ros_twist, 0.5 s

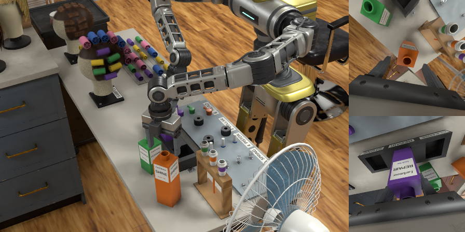R 453 -8 938, 35 -1 -94, 0 100 0, 58. L 579 259 1001, 0 0 -100, -55 84 0, 84. Base. Camera 1038 1428 1979, -32 -76 -57, -90 44 -7

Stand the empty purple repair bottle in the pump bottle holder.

right_twist: {linear: {x: 0.000, y: 0.000, z: -0.051}, angular: {x: 0.00, y: 0.00, z: 0.00}}
right_gripper: {position: 0.055}
left_twist: {linear: {x: 0.001, y: 0.001, z: -0.070}, angular: {x: 0.02, y: 0.00, z: 0.00}}
left_gripper: {position: 0.084}
cmd_vel: {linear: {x: 0.000, y: 0.000}, angular: {z: 0.000}}
